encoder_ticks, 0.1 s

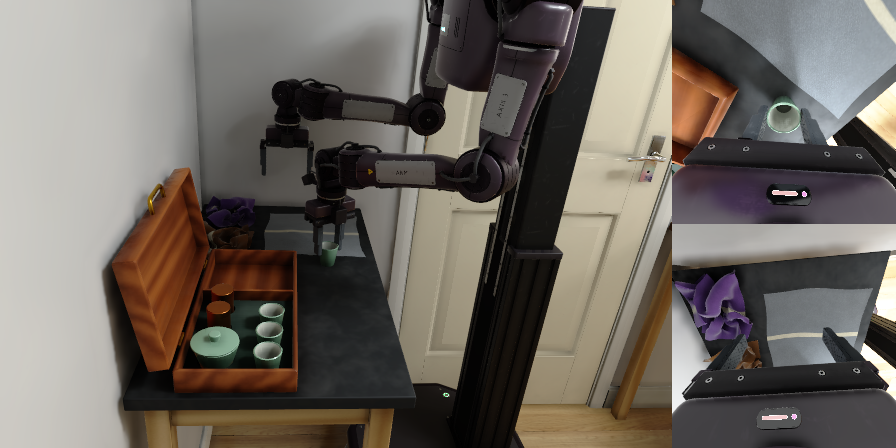R joints 1 4 0 97 29 -99 60, 449 -286 148, 0 0 -100, -100 0 0, 110. L joints 3 0 -44 80 -12 -81 -4, 347 -41 45, 0 0 -100, -87 -50 0, 46. Torso joints 945. Base. Camera 454 1040 600, -10 -90 -41, -99 8 6
2061,2097,2053,3149,2383,923,2736,110,2079,2051,1551,2958,1907,1122,2000,46,945,0,0,2048

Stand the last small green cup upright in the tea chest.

2061,2097,2053,3149,2383,923,2736,110,2076,2052,1553,2968,1905,1113,2000,41,945,0,0,2048
